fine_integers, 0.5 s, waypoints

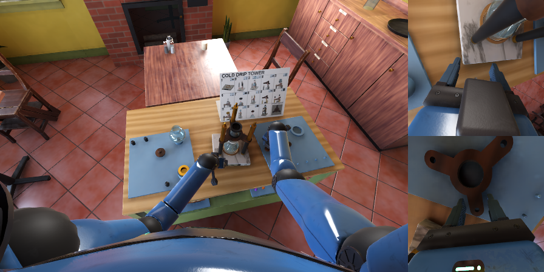R 620 -347 38, 18 -18 -97, -70 -72 0, 50. L 491 -53 71, 42 -26 -87, -16 -96 22, 69. Base. Head 3 57. Camera 100 4 917, 54 3 -84, 5 -100 0
62016,-34696,3774,27972,-11364,3637,4984,49062,-5269,7056,28119,-1545,6538,6949,0,0,0,507,9956

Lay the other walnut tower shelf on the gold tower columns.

62041,-34701,3727,27972,-11366,3641,27,49075,-5271,7045,28121,-1545,6534,6949,-5,5,1,489,9955
